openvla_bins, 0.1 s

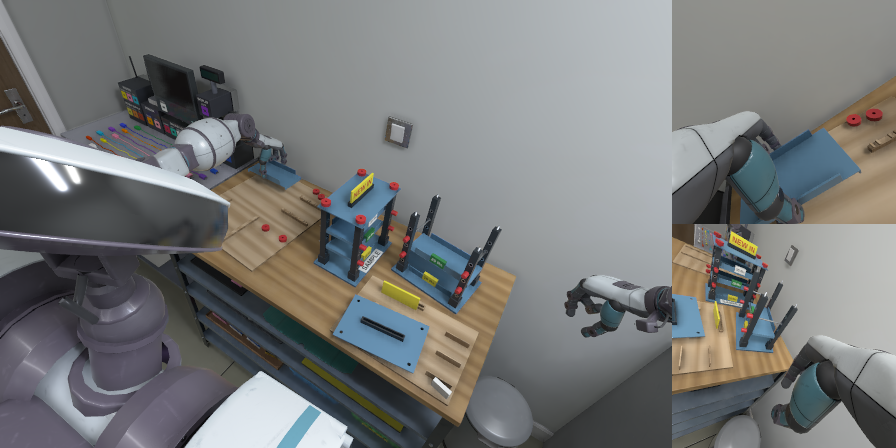R 562 221 818, -6 73 68, -20 -68 71, 16, tips 22 32 153, 23 84 155, 9 54 92. L -250 -223 1435, -1 76 65, -61 51 -61, 60, tips 21 -3 153, 21 -111 155, 9 -55 79. Base. Camera 890, 5 -74 -67

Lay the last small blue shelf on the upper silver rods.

128 128 128 128 128 128 35 128 128 128 128 128 128 128 128 128 135 124 117 128 128 128 95 128 128 128 128 128 128 128 128 128 128 128 128
